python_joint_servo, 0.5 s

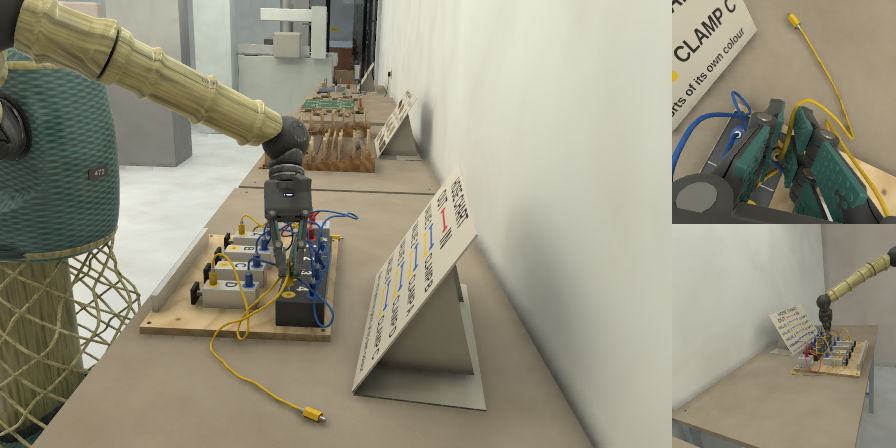R joints 124 28 47 99 -93 -80 124, 828 -230 126, 27 -49 -83, -87 -49 0, 12. Torso joints 583. Base. Camera 1202 -1001 501, -33 88 -33, 93 36 3
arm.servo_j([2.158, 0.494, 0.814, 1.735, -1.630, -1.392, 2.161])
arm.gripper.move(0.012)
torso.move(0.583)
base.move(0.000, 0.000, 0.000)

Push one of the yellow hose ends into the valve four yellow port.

arm.servo_j([2.137, 0.549, 0.857, 1.695, -1.520, -1.349, 2.063])
arm.gripper.move(0.007)
